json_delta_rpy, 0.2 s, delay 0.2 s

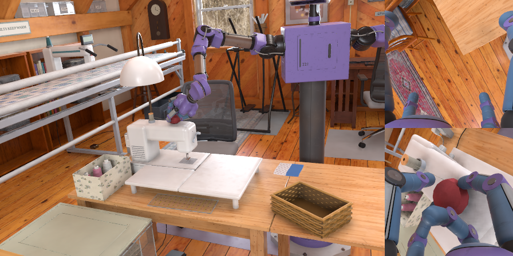R 358 -775 323, -44 -62 -65, 38 53 -76, 0, tips 0 -45 179, 35 0 181, 0 -26 114, -35 0 181. L 466 404 558, 40 -3 -91, -10 -100 -1, 195, tips 0 110 179, 110 0 179, 0 -110 179, -110 0 179. Camera 2128 -416 856, -94 -14 -32, -12 99 -9

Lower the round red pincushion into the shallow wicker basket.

{"right": {"position": {"x": 10.7, "y": 14.4, "z": 27.2}, "rotation": {"roll": 0.7, "pitch": 0.2, "yaw": 1.6}}}
